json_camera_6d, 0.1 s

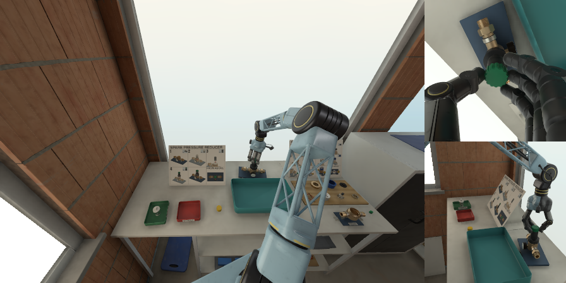R 327 134 1075, 0 84 55, -57 45 -69, 34, tips 0 -28 176, 30 21 177, 0 30 179, -30 21 177. Camera 858, 0 -84 -55
{"arm": {"position": [0.327, 0.134, 1.075], "rotation": [0.825, 0.309, -0.473, -0.565, 0.451, -0.691], "gripper": 0.034, "thumb": [0.000, -0.028, 0.176], "index": [0.030, 0.021, 0.177], "middle": [0.000, 0.030, 0.179], "ring": [-0.030, 0.021, 0.177]}}

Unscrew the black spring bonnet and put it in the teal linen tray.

{"arm": {"position": [0.326, 0.134, 1.075], "rotation": [0.983, 0.099, -0.152, -0.181, 0.537, -0.824], "gripper": 0.020, "thumb": [0.000, -0.017, 0.173], "index": [0.030, 0.020, 0.177], "middle": [0.000, 0.018, 0.176], "ring": [-0.030, 0.021, 0.177]}}
